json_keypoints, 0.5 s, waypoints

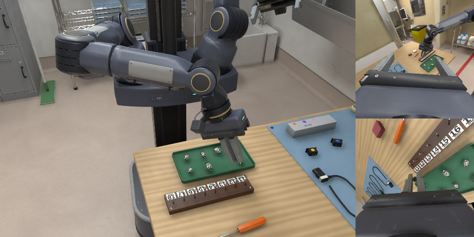R 577 60 81, 30 32 -90, -54 -72 -43, 10. L 300 249 332, 85 -48 -20, -52 -78 -34, 110. Camera 1107 -177 625, -79 14 -60, 19 98 -2
{"right": {"points": [541.5, 22.1, 189.2, 585.6, 70.9, 87.7, 569.2, 49.2, 74.6]}, "left": {"points": [197.1, 307.0, 356.2, 265.8, 198.6, 309.9, 333.4, 300.3, 354.5]}}

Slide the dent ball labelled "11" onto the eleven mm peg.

{"right": {"points": [583.6, 17.7, 185.9, 612.0, 70.6, 81.1, 590.1, 57.0, 71.9]}, "left": {"points": [196.9, 306.9, 356.2, 265.7, 198.5, 309.8, 333.2, 300.2, 354.5]}}
